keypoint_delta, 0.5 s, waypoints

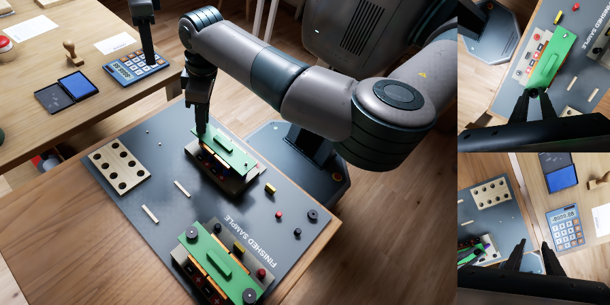R -176 465 632, 0 100 0, -31 0 95, 42. L -24 546 468, 0 100 0, -15 0 -99, 25. Camera 662, 7 82 57, 100 -8 0

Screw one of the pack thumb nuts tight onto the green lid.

R500500500 L499501499494500529505500473
